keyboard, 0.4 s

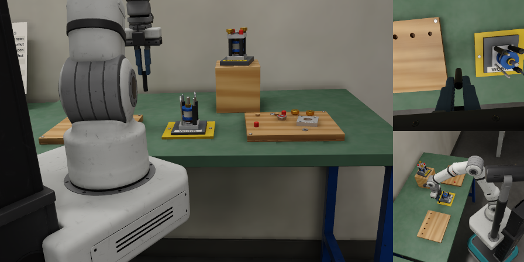R -162 194 1126, -1 100 1, 100 1 -8, 12. Base. Camera 383, -1 33 95, 100 4 0

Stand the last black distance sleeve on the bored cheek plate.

> d81 r10 s30 x12
